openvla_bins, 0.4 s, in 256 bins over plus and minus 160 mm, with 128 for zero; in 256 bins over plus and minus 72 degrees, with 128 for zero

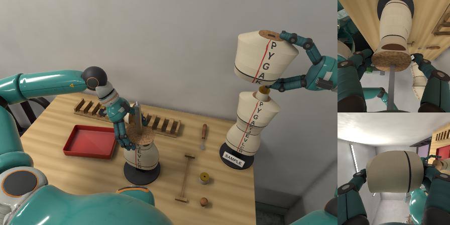R 263 -130 575, -92 -34 19, -10 68 73, 105, tips 0 -65 145, 12 56 146, -12 57 146. L -109 73 794, 47 74 48, 34 -65 68, 97, tips 0 57 146, 12 -56 147, -12 -57 147. Base. Camera 834, 5 -71 -70

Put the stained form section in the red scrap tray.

162 138 150 126 130 123 182 128 128 128 128 128 128 128 128 128 128 128 128 128 128 128 196 128 128 128 128 128 128 128 128 128 128 128 128
